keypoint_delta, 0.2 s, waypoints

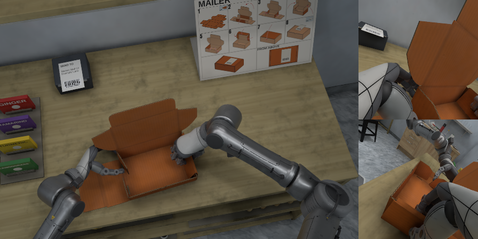R 23 1256 421, -3 100 0, -96 -3 -28, 14, tips 16 35 134, 24 65 133, 7 65 133, -11 65 131. L -198 1251 420, 87 48 12, 14 -1 -99, 56, tips 12 -11 134, 25 -83 136, 7 -83 135, -12 -84 131. Base. Camera 1298, 0 91 41, 100 0 0

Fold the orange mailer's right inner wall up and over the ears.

R499513501487499493513500501t503527490i498489496m499494498r500498499 L488491502487518500490519491t500497500i500500500m500500500r500500500 B500500500
